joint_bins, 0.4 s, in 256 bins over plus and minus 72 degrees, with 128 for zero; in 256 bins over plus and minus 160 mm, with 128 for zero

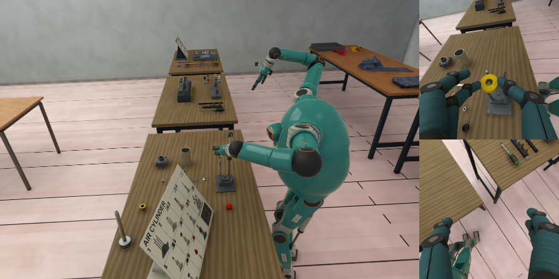R joints 82 126 -44 125 -68 84 -50, 329 -422 343, 41 -8 -91, -18 -98 1, 126, tips 0 -75 146, 12 74 147, -12 74 147. L joints 99 119 -99 134 -38 30 -160, 371 251 224, 44 -69 -58, -90 -39 -21, 36, tips 0 23 147, 12 -41 146, -12 -20 148. Torso joints 479. Base. Camera 69 1298 940, 29 -81 -51, -95 -32 -3

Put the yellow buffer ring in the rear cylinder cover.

128 128 128 128 128 128 128 255 128 128 128 128 128 128 128 128 128 128 125 129 129 128 128 128 43 128 128 128 128 128 128 128 128 128 128 128 128 128
